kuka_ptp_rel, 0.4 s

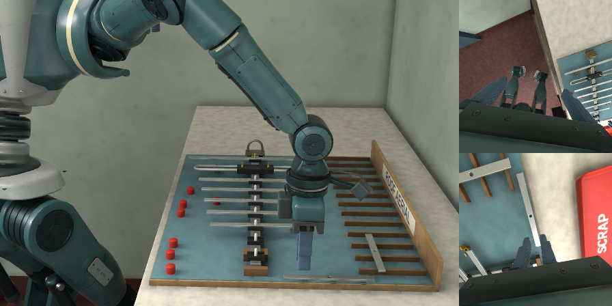R joints 49 126 -109 92 -57 41 4, 28 -663 53, 0 1 -100, -84 -54 0, 20. L joints 110 14 -81 101 -68 99 -90, 352 -10 337, 0 0 -100, 0 -100 0, 110. Torso joints 384. Base. Camera -775 -1076 564, 77 54 -34, 57 -82 0

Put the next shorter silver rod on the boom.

R: PTP_REL {A1 0.83, A2 -1.90, A3 -1.95, A4 -1.35, A5 0.40, A6 -1.39, A7 -0.31}
